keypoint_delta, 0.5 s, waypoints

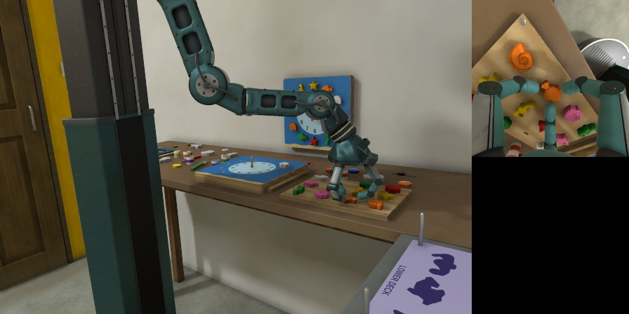R 260 304 798, 0 100 0, -95 0 30, 41, tips 0 -29 137, 25 14 136, -25 14 136. Base. Camera 325, -1 22 97, 100 6 0

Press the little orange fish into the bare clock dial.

R499502500493500502510500498t500505500i496498500m504498500 B500500500
